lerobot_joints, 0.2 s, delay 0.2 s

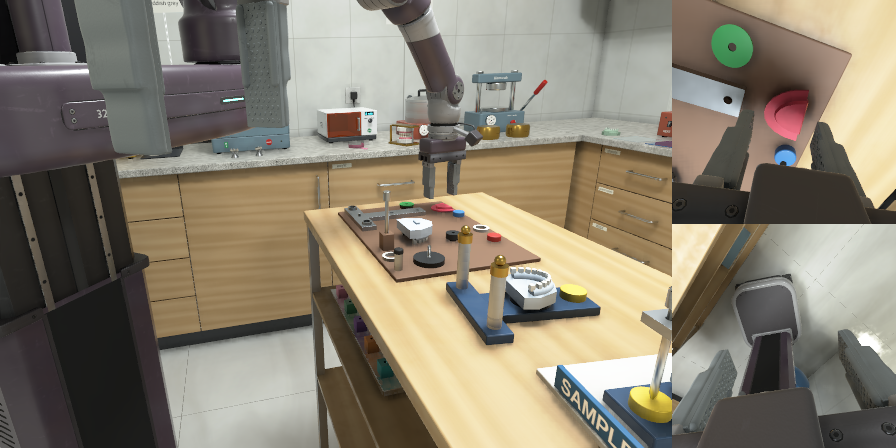R joints -8 7 7 136 0 30 8, 315 -152 1165, 0 0 -100, 0 -100 0, 94. L joints 66 68 19 56 0 37 73, 265 645 917, 0 0 -100, 67 75 0, 53. Torso joints 881. Base. Camera 489 -351 1187, -42 85 -33, 90 44 -3
{"right_j1.pos": -8.0, "right_j2.pos": 7.2, "right_j3.pos": 7.1, "right_j4.pos": 136.0, "right_j5.pos": 0.1, "right_j6.pos": 29.7, "right_j7.pos": 7.9, "right_grip.pos": 100, "left_j1.pos": 65.8, "left_j2.pos": 68.2, "left_j3.pos": 19.1, "left_j4.pos": 55.7, "left_j5.pos": -0.1, "left_j6.pos": 36.8, "left_j7.pos": 72.6, "left_grip.pos": 57, "t1.pos": 881.2, "forward.pos": 0.0, "left.pos": 0.0, "turn_left.pos": 0.0}

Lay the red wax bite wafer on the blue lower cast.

{"right_j1.pos": -8.0, "right_j2.pos": 7.2, "right_j3.pos": 7.1, "right_j4.pos": 136.0, "right_j5.pos": 0.1, "right_j6.pos": 29.7, "right_j7.pos": 8.0, "right_grip.pos": 100, "left_j1.pos": 65.8, "left_j2.pos": 72.8, "left_j3.pos": 18.3, "left_j4.pos": 52.4, "left_j5.pos": -0.2, "left_j6.pos": 36.2, "left_j7.pos": 72.6, "left_grip.pos": 57, "t1.pos": 881.2, "forward.pos": 0.0, "left.pos": 0.0, "turn_left.pos": 0.0}
